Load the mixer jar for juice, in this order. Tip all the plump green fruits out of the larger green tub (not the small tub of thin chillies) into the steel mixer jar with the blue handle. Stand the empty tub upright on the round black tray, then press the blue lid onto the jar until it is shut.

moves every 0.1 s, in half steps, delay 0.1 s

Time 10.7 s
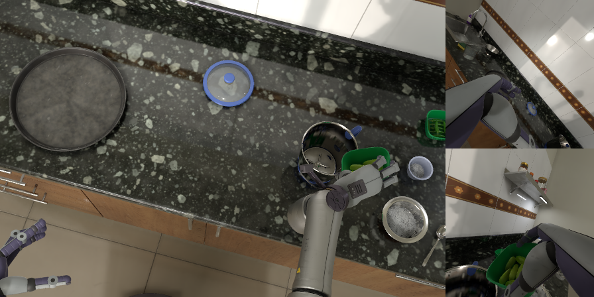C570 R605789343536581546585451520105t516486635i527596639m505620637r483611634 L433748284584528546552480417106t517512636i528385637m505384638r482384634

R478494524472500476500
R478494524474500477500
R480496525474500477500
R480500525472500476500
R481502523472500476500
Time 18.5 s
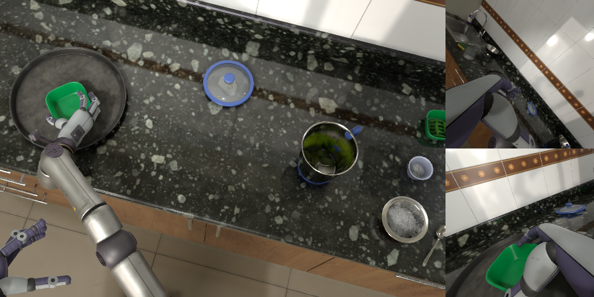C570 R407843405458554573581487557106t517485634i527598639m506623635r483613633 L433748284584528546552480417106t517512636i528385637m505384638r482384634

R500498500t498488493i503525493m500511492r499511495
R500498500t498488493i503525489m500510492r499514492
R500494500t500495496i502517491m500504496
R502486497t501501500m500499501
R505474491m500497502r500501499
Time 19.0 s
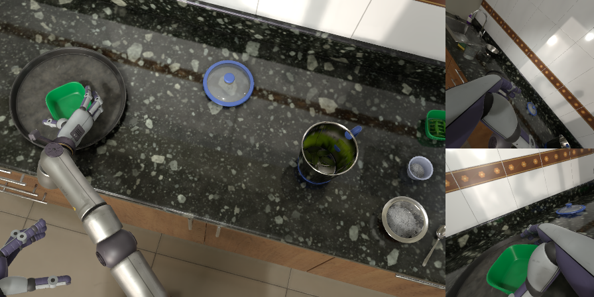C570 R407842405458554573581487557106t515470626i530627629m505634626r481629626 L433748284584528546552480417106t517512636i528385637m505384638r482384634

R508462486
R512450481
R517442473
R520440468
R519448465
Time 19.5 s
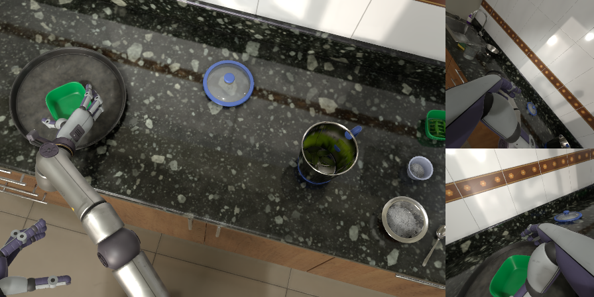C570 R411829399458554573581487557106t516474627i530629628m506631628r481630625 L433748284584528546552480417106t517512636i528385637m505384638r482384634

R517462468
R512478481
hold
hold
hold
hold
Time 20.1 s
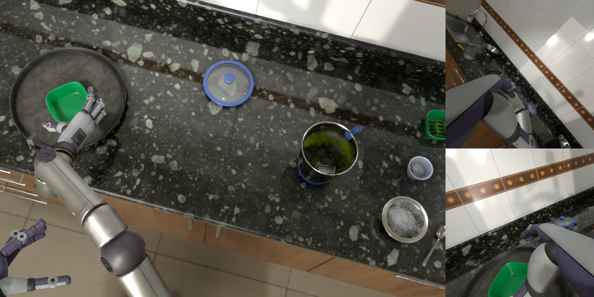C570 R414822394458554573581487557106t516473627i530629628m506631628r481630625 L433748284584528546552480417106t517512636i528385637m505384638r482384634

Rt500501501i500498502m500493503r500499501
Rt501505504i499493505m500468508r501487505
Rt501510507i499488508m500432494r506438501
Rt501512507i499488507m500422475r507412477
Rt500510505m500445469r506426464
Rr503462465
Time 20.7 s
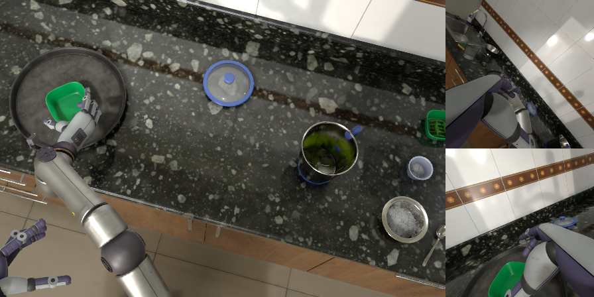C570 R414822394458554573581487557103t517480632i529621635m506579631r485589631 L433748284584528546552480417106t517512636i528385637m505384638r482384634

Rt499502501i500498501m500493491
Rm500495493r500495490
R503500502t500503501i500497501r500498495
R524500507t500508501i499492501
R548500513499502502500t500513501i499489500
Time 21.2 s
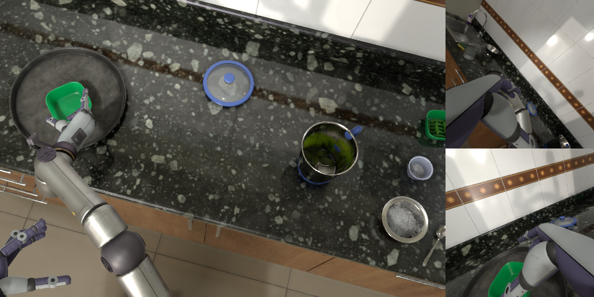C570 R414822394458554573581487557071t517488636i528614638m506537600r489531589 L433748284584528546552480417106t517512636i528385637m505384638r482384634

R568498519t500512500i499489500
R579498520499504502500t500511500i499490500
R589500524498508503500t500512500i499488500
R596500526497510505500t500513500i499489500
R596500526496510507500t500505500i499490500
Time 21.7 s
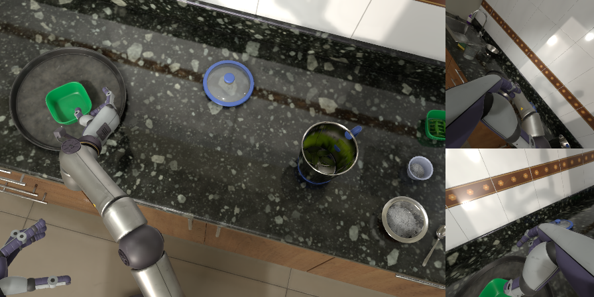C570 R433822399460554574584489554043t517507637i527596639m505537599r489531588 L433748284584528546552480417106t517512636i528385637m505384638r482384634

R595500525496512507500t500503500i500496500
R595500525494512506500t500498500i500500499
R596500526494512506500t500504499i500496499m500499498r500500499
R595502525497512505500t500501500i500498500m500500499r500500499
R595504525497512505500t500501500i500498500
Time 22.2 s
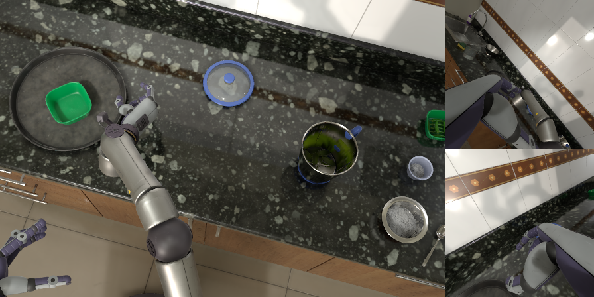C570 R459822406464555576589496545032t517513637i526587638m505536599r489531588 L433748284584528546552480417106t517512636i528385637m506384638r482384634

R596504526496512507500t500506500i499493500m500499498r500499498
R596504526496512507500t500502500i500498500m500500501r500500501
R595504525496510507500i500502500m500500501r500500501
R596506526496512507500
R596510526496512507500
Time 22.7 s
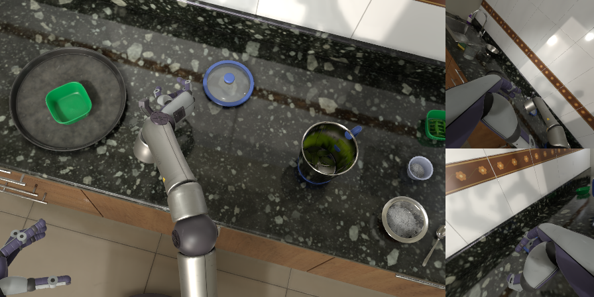C570 R483824413469556577593503536025t517518637i525582638m505536598r489530588 L433748284584528546552480417106t517512636i528385637m505384638r482384634

R592514526497512505500
R596514526497512505500
R593516524497510505500
R589522524498508503500
R581526521498506503500
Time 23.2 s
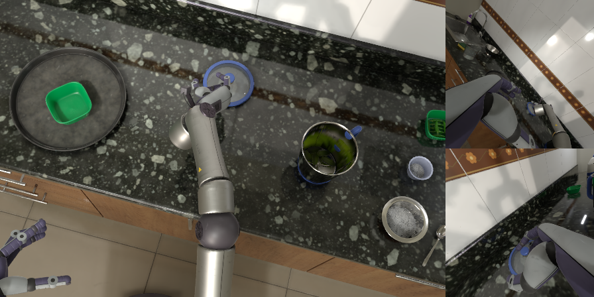C570 R509827420474557578596509525028t517517637i526586638m506536598r489530588 L433748284584528546552480417106t517512636i528385637m506384638r482384634

R568526519
R553524514
R528516508
hold
hold
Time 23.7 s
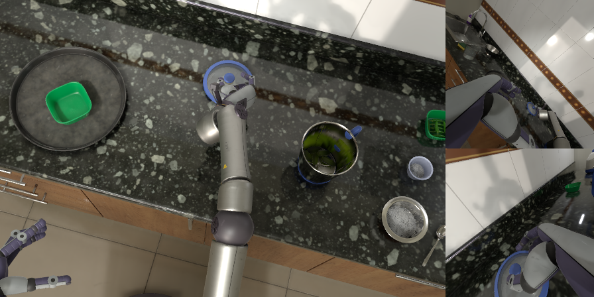C570 R528833425475557578597512522028t517517637i526586638m506536598r489530588 L433748284584528546552480417106t517512636i528385637m505384638r482384634

hold
R496520510t500503500i500498500
R495538520i500497500m500500499r500500499
R493546524t500508499i499493499m500499497r500499497
R495540520t500501500i500499500m500500501r500501500
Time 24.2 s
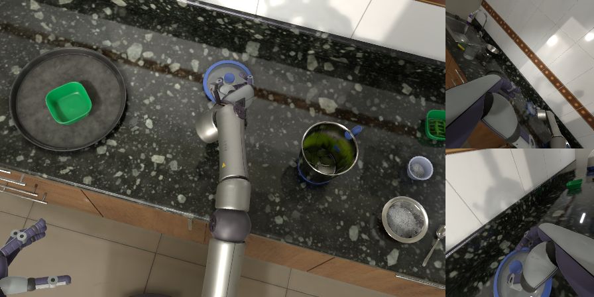C570 R527839428475558578597512522024t517519637i525583638m505536598r489530588 L433748284584528546552480417106t517512636i528385637m506384638r482384634

R497538512m500500501r500501501
R499528506
R499514502r500500501
hold
hold
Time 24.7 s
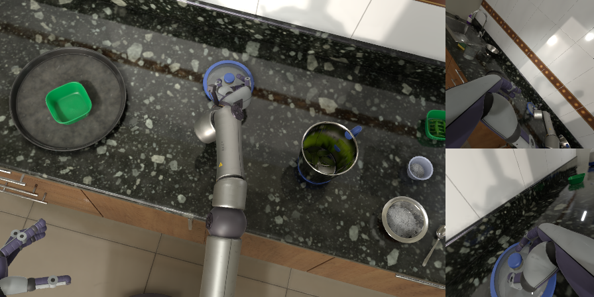C570 R526846430476557578597512522023t517520637i525583638m506536598r489531588 L433748284584528546552480417106t517512636i528385637m505384638r482384634

Rt500503500i500498500
Rt500508500i499492500
Rt500512500i499489500
Rt500511500i499489500
Rt500510500i499492500
Rt500501499i500497499r500500499
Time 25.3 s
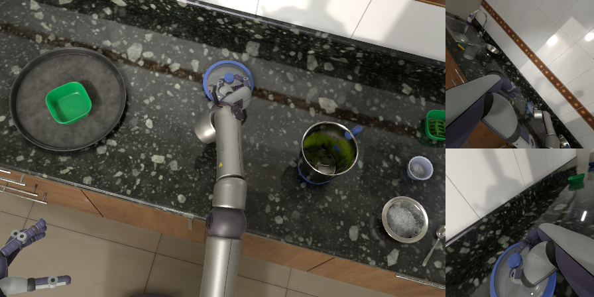C570 R527846430476557578597511522010t517529637i525574638m506536598r489531588 L433748284584528546552480417106t517512636i528385637m505384638r482384634

Rt501506498i500492497m500499496r500499496
Rt501511496i499487495m500498495r500498495
Ri499488496m500498495r500499495
Rt502514497i499487497m500498495r500499495
Rt502511498i499490498m500498495r500499495
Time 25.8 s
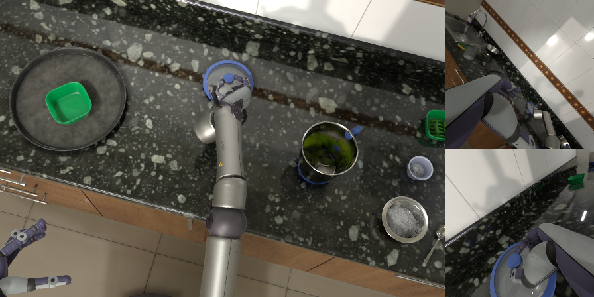C570 R527846430476557578597512522007t516529636i524572637m506534593r489530583 L433748284584528546552480417106t517512636i528385637m505384638r482384634

Rt502507499i500494499m500498495r500499495
Rt501505499m500499495r500499495
R502496501m500499495r500499495
R502476501r500500496
R501454498500502500500m500500497
